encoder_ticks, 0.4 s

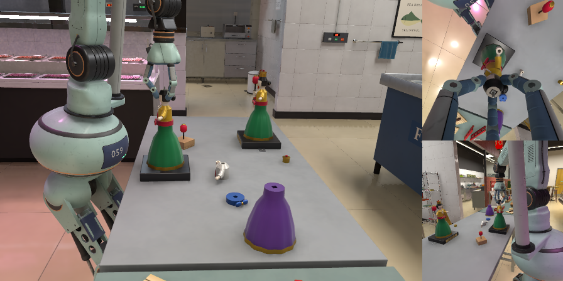R joints 12 -11 131 2 51 -40, 281 -64 250, 0 -1 -100, 89 45 0, 29, tips 0 -21 146, 20 12 146, -20 11 146. Torso joints 268. Base. Camera 774 -981 476, -33 88 -33, 93 36 3
2190,1926,3542,2068,2629,1589,29,0,-21,146,20,12,146,-20,11,146,268,0,0,2048

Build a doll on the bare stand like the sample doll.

2190,1926,3542,2067,2628,1590,44,0,-32,146,28,17,146,-28,16,146,268,0,0,2048
